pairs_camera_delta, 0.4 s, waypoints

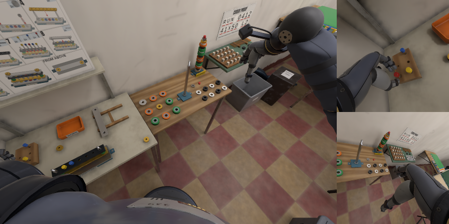R 294 -162 521, 0 58 82, 18 -80 57, 96, tips 15 -12 123, 21 106 124, 4 106 125, -13 107 122, -28 104 102. L -724 235 625, 0 57 82, 67 61 -42, 27, tips 15 -26 125, 24 -68 126, 6 -68 126, -10 -40 66, -22 -39 60. Base. Camera 1521, 0 -58 -82

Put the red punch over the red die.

R: position x=+0 y=+0 z=+0 | L: position x=+1 y=+6 z=+9 grip=-7 thumb thumb_x=+0 thumb_y=-5 thumb_z=-1 index index_x=+0 index_y=+3 index_z=-1 middle middle_x=+0 middle_y=+3 middle_z=-1 ring ring_x=+1 ring_y=+0 ring_z=+0 little little_x=+0 little_y=+0 little_z=-1 | base forward=+0 left=+0 turn_left=+0.0
